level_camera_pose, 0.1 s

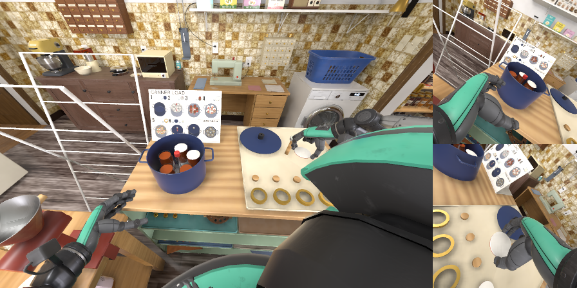R 360 420 412, 1 100 1, -63 0 78, 58, tips 15 10 124, 24 84 125, 6 83 125, -10 41 62, -22 39 56. L -232 425 185, 68 47 56, 63 1 -77, 90, tips 15 6 124, 21 -99 126, 4 -100 125, -12 -100 122, -28 -100 105. Base. Head -32 42. Camera 599, 0 68 73, 100 -1 0
R590605353501600501437500578058t500500500i500500500m500500500r500500500l500500500 L442606296568547556563501423090t500500500i500500500m500500500r500500500l500500500 B500500500 E500500

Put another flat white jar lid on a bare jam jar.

R577600364501600501443500582044t500503500i500498500m500499500 L442606297568547556563501423090
